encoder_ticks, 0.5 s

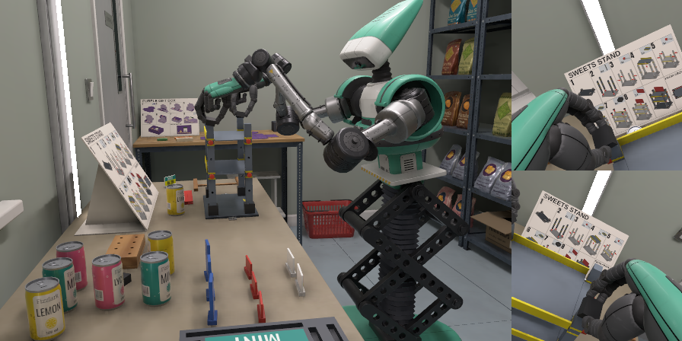R joints 77 28 -41 117 39 -102 61, 530 -57 1117, 23 22 -95, 97 -5 23, 22, tips 16 28 124, 25 64 126, 6 65 126, -10 43 55, -22 41 51. L joints 72 29 -27 96 40 -89 38, 640 165 1116, 23 -25 -94, -97 -7 -22, 22, tips 15 -27 124, 25 -63 126, 6 -64 125, -10 -43 56, -22 -42 51. Torso joints 219. Base. Camera 685 1468 1229, -13 -97 -20, -99 14 -2
2919,2370,1586,3383,2495,888,2744,22,16,28,124,25,64,126,6,65,126,-10,43,55,-22,41,51,2868,2382,1745,3140,2501,1032,2484,22,15,-27,124,25,-63,126,6,-64,125,-10,-43,56,-22,-42,51,219,0,0,2048

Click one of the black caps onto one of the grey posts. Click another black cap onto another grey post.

2946,2348,1564,3343,2503,858,2724,7,18,49,117,22,52,122,6,55,121,-10,43,55,-21,41,51,2904,2363,1716,3096,2497,999,2467,7,18,-50,117,22,-51,122,6,-55,121,-10,-43,56,-21,-42,51,219,0,0,2048
